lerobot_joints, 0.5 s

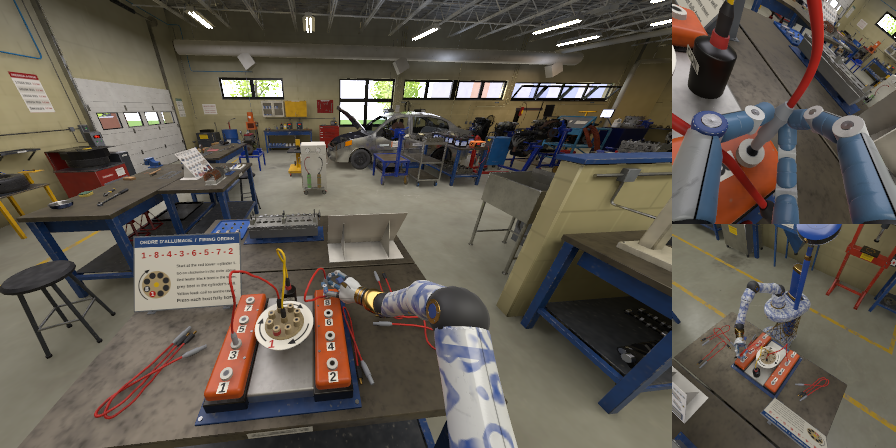R joints -6 53 16 90 114 47 -64, 665 370 159, 44 88 -19, 90 -44 4, 10, tips 0 -18 146, 8 8 143, -6 7 142. Torso joints 558. Base. Camera 29 174 752, 86 22 -46, 25 -97 0
{"j1.pos": -5.6, "j2.pos": 53.0, "j3.pos": 16.1, "j4.pos": 89.6, "j5.pos": 113.7, "j6.pos": 47.1, "j7.pos": -64.0, "grip.pos": 7, "thumb_x.pos": 0.0, "thumb_y.pos": -18.3, "thumb_z.pos": 146.1, "index_x.pos": 7.7, "index_y.pos": 7.8, "index_z.pos": 143.1, "middle_x.pos": -5.8, "middle_y.pos": 7.3, "middle_z.pos": 142.4, "t1.pos": 557.6, "forward.pos": 0.0, "left.pos": 0.0, "turn_left.pos": 0.0}

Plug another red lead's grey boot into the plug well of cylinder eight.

{"j1.pos": -5.8, "j2.pos": 53.3, "j3.pos": 15.7, "j4.pos": 89.6, "j5.pos": 113.3, "j6.pos": 46.5, "j7.pos": -64.1, "grip.pos": 0, "thumb_x.pos": 0.0, "thumb_y.pos": 1.2, "thumb_z.pos": 137.0, "index_x.pos": -4.6, "index_y.pos": -2.4, "index_z.pos": 134.2, "middle_x.pos": 6.5, "middle_y.pos": -4.1, "middle_z.pos": 133.4, "t1.pos": 557.6, "forward.pos": 0.0, "left.pos": 0.0, "turn_left.pos": 0.0}
